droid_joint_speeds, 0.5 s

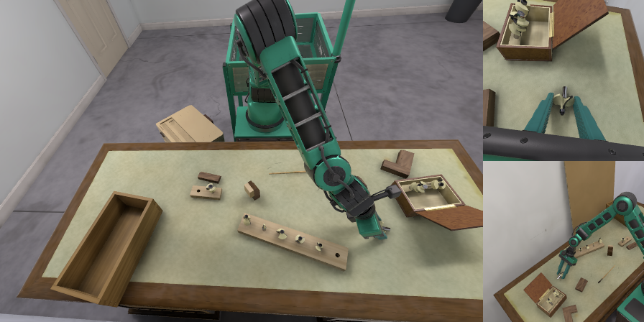R joints 5 37 30 112 -17 22 115, 772 285 18, -1 58 -82, 100 1 0, 42. Camera 1046 -73 726, -60 -9 -79, -5 100 -8

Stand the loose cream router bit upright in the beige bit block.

[-0.12, -0.29, -0.03, -0.12, 0.19, 0.35, -0.03, 0.75]
